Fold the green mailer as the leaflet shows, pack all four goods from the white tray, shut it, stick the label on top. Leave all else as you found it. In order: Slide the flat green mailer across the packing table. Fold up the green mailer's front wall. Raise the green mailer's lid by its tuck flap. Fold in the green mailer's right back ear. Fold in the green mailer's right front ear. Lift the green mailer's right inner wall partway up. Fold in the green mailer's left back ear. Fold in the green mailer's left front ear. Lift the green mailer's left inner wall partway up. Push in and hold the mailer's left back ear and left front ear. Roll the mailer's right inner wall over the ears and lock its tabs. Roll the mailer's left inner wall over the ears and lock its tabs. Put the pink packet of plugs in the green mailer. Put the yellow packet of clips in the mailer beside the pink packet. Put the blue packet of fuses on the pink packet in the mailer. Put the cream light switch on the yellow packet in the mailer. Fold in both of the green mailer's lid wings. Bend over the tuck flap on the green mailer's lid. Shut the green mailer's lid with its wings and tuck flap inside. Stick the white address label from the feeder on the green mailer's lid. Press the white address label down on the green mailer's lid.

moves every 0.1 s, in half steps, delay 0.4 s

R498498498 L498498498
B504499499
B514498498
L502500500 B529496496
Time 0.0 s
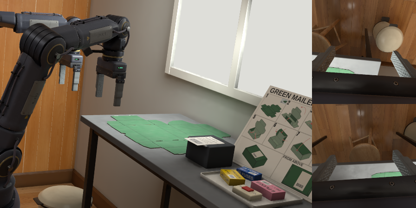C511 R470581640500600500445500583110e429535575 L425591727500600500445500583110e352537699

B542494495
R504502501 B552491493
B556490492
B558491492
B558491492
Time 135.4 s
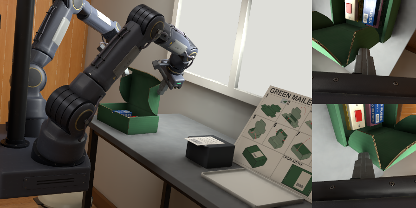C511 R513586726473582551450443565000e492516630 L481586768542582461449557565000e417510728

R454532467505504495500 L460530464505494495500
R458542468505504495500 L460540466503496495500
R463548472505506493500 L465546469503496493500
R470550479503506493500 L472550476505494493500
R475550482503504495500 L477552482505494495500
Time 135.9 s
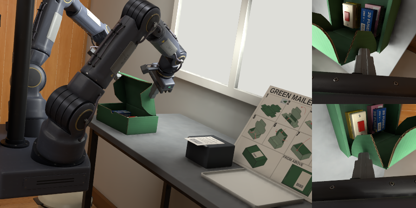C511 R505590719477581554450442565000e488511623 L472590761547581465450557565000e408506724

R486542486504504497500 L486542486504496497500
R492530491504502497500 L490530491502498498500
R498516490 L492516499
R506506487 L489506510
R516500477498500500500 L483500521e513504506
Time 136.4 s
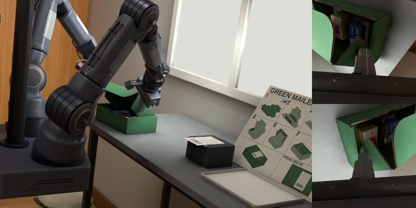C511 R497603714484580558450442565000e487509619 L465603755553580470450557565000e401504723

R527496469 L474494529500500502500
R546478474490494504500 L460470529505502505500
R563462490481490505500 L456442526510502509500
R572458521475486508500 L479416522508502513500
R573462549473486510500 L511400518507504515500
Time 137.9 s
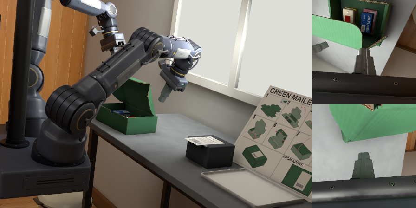C511 R514595735466592521444463574000e494534653 L471572757533592477443538573000e397502716

L503498493500500500500
hold
R502498498 L499498496
hold
hold
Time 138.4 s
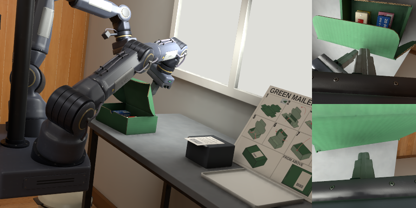C511 R503597745466593516443466575000e488546666 L481573746528594478442534574000e402501714

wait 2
R499498496
L499498496
hold
R499498496
hold
R499498496 L500498498500500500540
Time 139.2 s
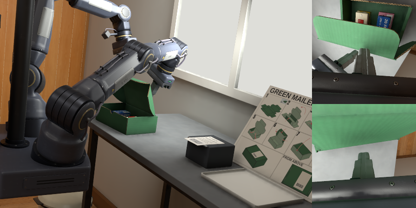C511 R503596745465592516443466574000e488546666 L481573745528594478442534574000e402501714

R510494484504500501500 L493492507498500498540
R525490467508500501500 L486486516493500495540
R543486450512502502500 L480480528489500492540
R551484439515504504500 L475478534487500492540
R559482427519504505500 L473488543480502489540
R556478422521504505500 L471504547475502486540e531514529
R522478427522508500500 L474520541478502487540e535516531
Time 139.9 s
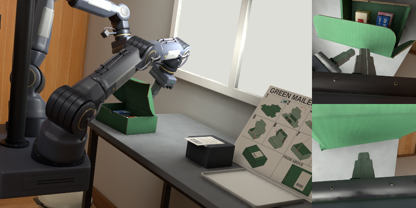C511 R506596742465592519443463573000e490541662 L480572748529593476443537573000e401501715

R483478434523512494500 L482532527482502491540
R460482444521512492500 L490536512489502494530
R460486452517510493500 L496536503493500495500
R470492468512506496500 L500524498
L499510496
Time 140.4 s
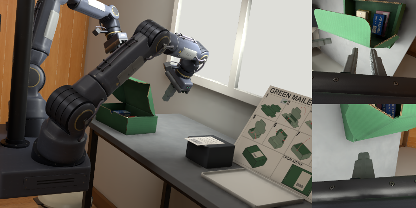C511 R519591724464586537448449568000e497525638 L473572759538583459449556565030e406504721

R497500496500500500500
L500498498
hold
hold
R491498506 L504500489
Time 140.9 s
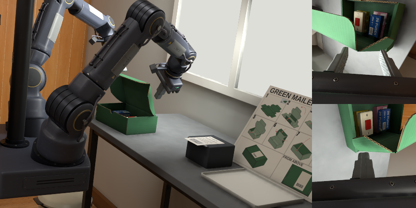C511 R511588715472581551450442564000e491512621 L472579761541579454451562562060e409506725

R484498513 L511502480
R482498515 L511502478
R484498513 L509502482
R487500510 L510500484
R489500506 L510500484
R488500504 L510500484
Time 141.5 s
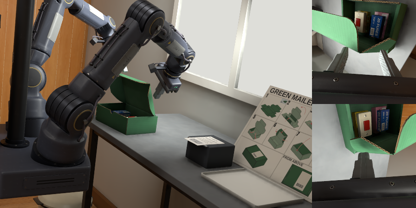C511 R509588716471582550450442565000e491512622 L473579759541579454451561562060e409506724

R489500506 L508500485
R491500506 L506500487
R492500503 L504500489
R492502499503502495500 L500502488
R489504496507506493500 L491506485
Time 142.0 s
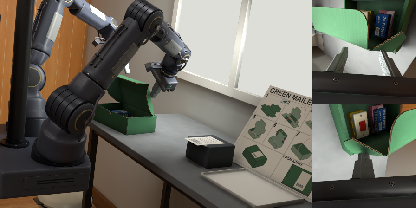C511 R506588719472582550450443565000e490512623 L476580756541579454451561562061e409505723

R484508490505506495500e482486489 L482512479
R479512485504504497500 L477518471
R475518484504502497500 L470524468
R475524482501502496500 L468530467
R477528482501502496500 L468534469
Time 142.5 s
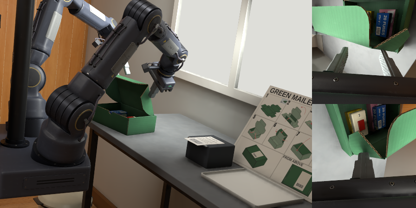C511 R505589719475581553449443565000e489511622 L476581754540579455451561563061e408505722

R477530484504502497500 L467538471
R482526487504504497500 L470536477
R486524486 L475532482
R497514484 L481518493
R512502486498498502500 L488504504
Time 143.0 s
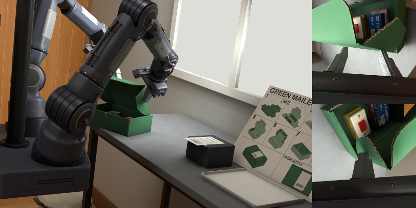C511 R500593715479581555449443565000e486508619 L468588747540579454451561562061e401503720

R526492500490494504500
R538486520483490505500 L498500500
R537484542477486508500
R530486558471486509500
R500498573471488507500
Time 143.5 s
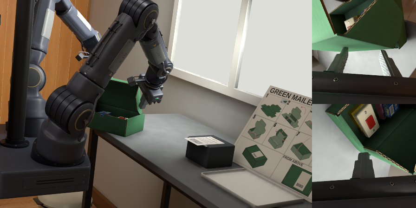C511 R498598712481580557450442565000e486508617 L462595745541579454451561562060e399503721

R469510580470490505500
R455514574474490504500
R458516564478492504500
R466522540486496502500
R476524514494498501500 L499496496
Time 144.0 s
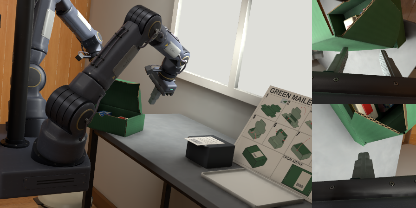C511 R505596725470589534446454570000e490518638 L462595745541579454451561562060e400503721

R486514502498498500500 L497480494509498503500
L495464493519496507460
L492454489524496510460
L495454483526496510460
L506466461528494510460
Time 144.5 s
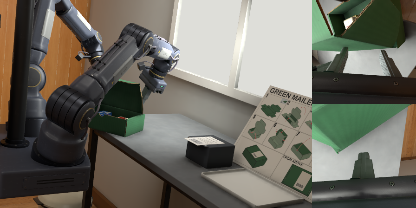C511 R496602739465592516443466574000e486532658 L462595745541579454451561562060e399503720

L513484441528494508460
L504506440521496503472
L492524453510498500500
L486540464
L485548472500500502500
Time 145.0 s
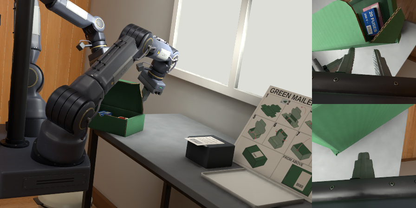C511 R495602739465592516442466574000e486533659 L462585740535590474444542571028e382502713

L489532484
R499498496 L495512495
hold
L500502498
R503498495 L500498500
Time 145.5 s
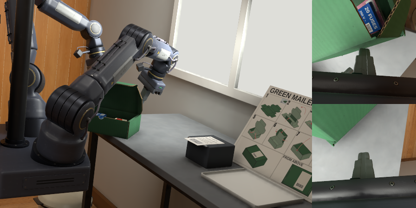C511 R495602739465592516442466574000e486533659 L461591729535592484442534574000e375503712

R525492490 L503490520
R550486482 L511480543498500498540
R574482470502500498500 L524468561492504499540
R582480456503496495530 L538458569488508498540
R568484432508486485500 L550454569483510497540
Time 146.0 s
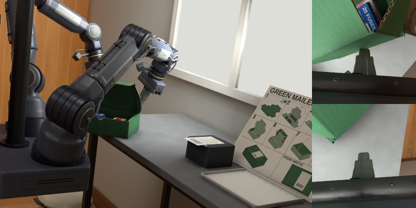C511 R495602739465592516442466574000e486533658 L460593729534593484442534574000e375503712

R542490410514474473500 L556452568479512495540
R513494396518468465500 L557452566477512494540
R497500393522464460500 L557452564477512494531e611530545
R486502393522462460500 L550458557481510495500
R484504391522464460500 L542466546485508496500
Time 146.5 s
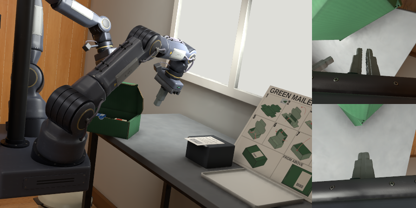C511 R513599729470594517437467570002e492531651 L468584745534590474446542573015e391501715

R468512402522468460500 L525480526489504498500
R445522424524474462500 L509492507
R423526462520484472500
R405526491515494483500
R413518510509500492500
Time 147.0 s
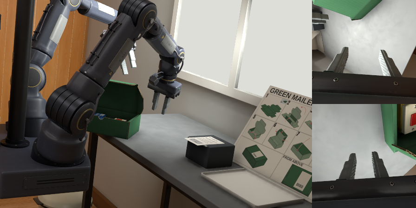C511 R513598701496595531410484540030e484508620 L482573762534582454456557569060e417509727

R431506513
R457500509
hold
hold
R500500498
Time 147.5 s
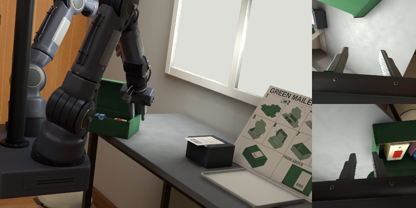C511 R494604693513587547403500526030e471501609 L484572763534581452456559568060e419510728

hold
hold
R498500500
hold
hold
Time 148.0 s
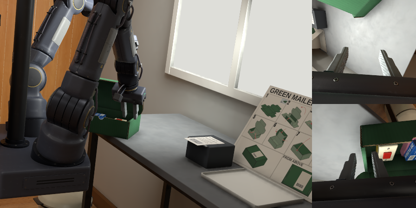C511 R488604694513588547404500526030e468500610 L484572763534581452456559568060e418510728

hold
R503512504
R504526512
R505532515
R507530515
R506530513
R504524512
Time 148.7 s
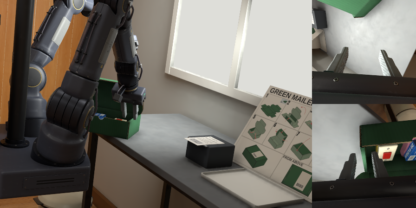C511 R489606695513588547404500526030e468500612 L484572763534581452456559568060e418510728

R501514506
hold
hold
R500498498502500500493
hold
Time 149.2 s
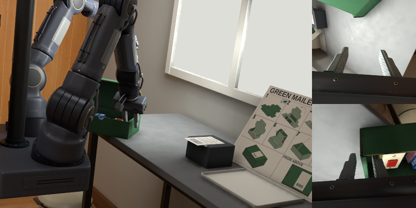C511 R490614699513588546404500526030e471503622 L484572763534581452456559568060e418510728

hold
hold
R499498496500500500493
hold
R498500498500500500494
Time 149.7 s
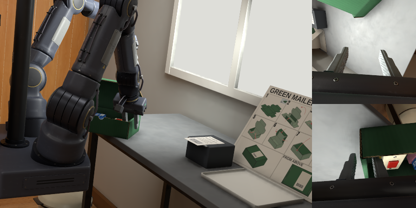C511 R490615700513587547404500526029e471503623 L484572763534581452456559568060e418510728

hold
R500498498500500500496
R500498498
hold
R500498498500500500497
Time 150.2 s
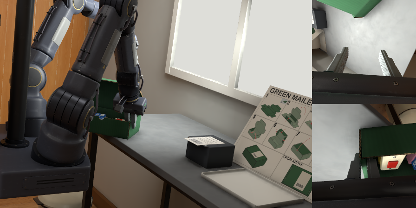C511 R490615699513587547404500526011e471503623 L484572763534581452456559568060e418510728

hold
R498498498500502500497
hold
hold
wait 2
R500498498
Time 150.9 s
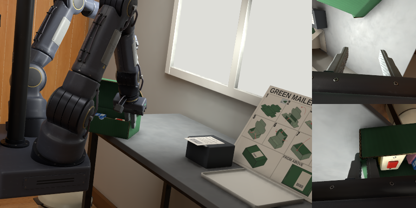C511 R490615699513587547404500527009e471503623 L484572763534581452456559568060e418510728

hold
R500496498
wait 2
R500498498
R502498498
R502498498500502500500
R506496497500506500500
R508496497500510500500
R510498496500514500500
R512498496500518500500
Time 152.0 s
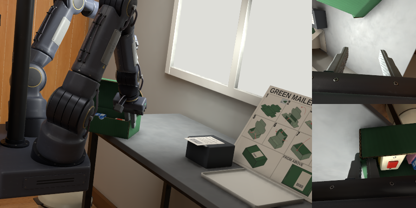C511 R490614699513587547404500527009e471503623 L484572763534581452456559568060e418510728

R513498496502520500500
R513498496502522500500
R515498495500524500500
R516496497500524500500
R516498497500524500500
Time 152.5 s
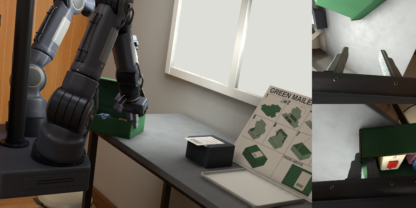C511 R493614699517588545407500536009e467503625 L484572763534581452456559568060e418510728

R514498498500526500500
R514498500500526500500
R514498502500526500500
R512498502500526500500
R510498500500524500500
